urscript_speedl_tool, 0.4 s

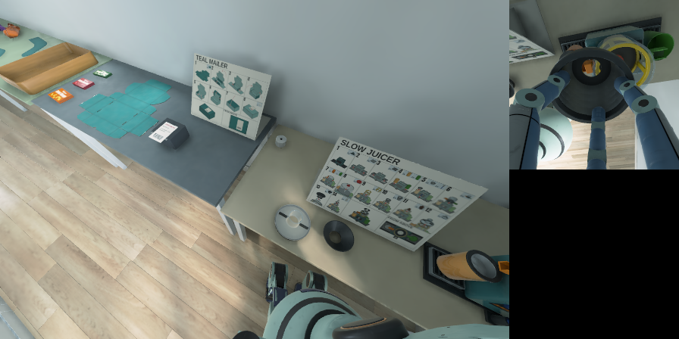R 752 324 23, -1 100 -2, 36 -1 -93, 55, tips 0 -40 154, 25 21 156, -25 21 157. Base. Camera 1462, 0 85 53, 100 0 0

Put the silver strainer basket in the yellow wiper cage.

speedl(in_tool([0.036, 0.152, 0.047, 0.00, 0.01, 0.26]), a=5)
rq_move(66)
set_thumb([0.000, 0.000, 0.000])
set_index([0.000, 0.000, 0.000])
set_middle([0.000, 0.000, 0.000])
set_base([0.000, 0.000, 0.000])
